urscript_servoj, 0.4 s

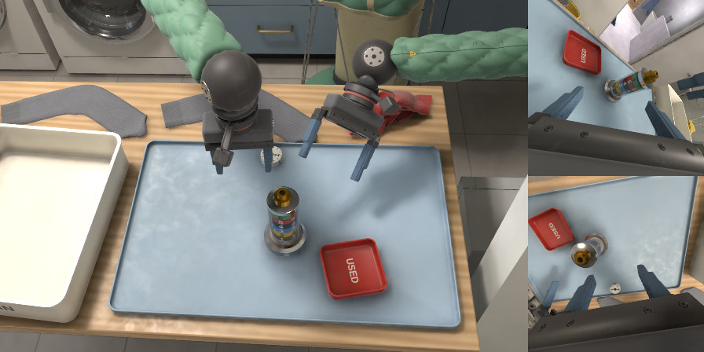R joints 107 13 -98 67 -74 93 27, 921 56 213, 0 0 -100, 44 -90 0, 74. L joints 105 52 -105 125 35 -66 -55, 804 177 134, 85 -8 -52, 27 -79 55, 110. Torso joints 507. Camera 1428 386 1023, -50 -29 -82, -42 90 -6
servoj([1.8726, 0.2202, -1.7028, 1.1634, -1.2831, 1.6244, 0.4781]) # right
rq_move(84) # right
servoj([1.8263, 0.9071, -1.8407, 2.1795, 0.6170, -1.1433, -0.9565]) # left
rq_move(0) # left
set_torso([0.507])

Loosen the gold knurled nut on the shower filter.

servoj([1.8794, 0.1512, -1.7198, 1.0892, -1.2663, 1.6172, 0.7837]) # right
rq_move(93) # right
servoj([1.8333, 0.8469, -1.9022, 2.1357, 0.4455, -1.1228, -1.1230]) # left
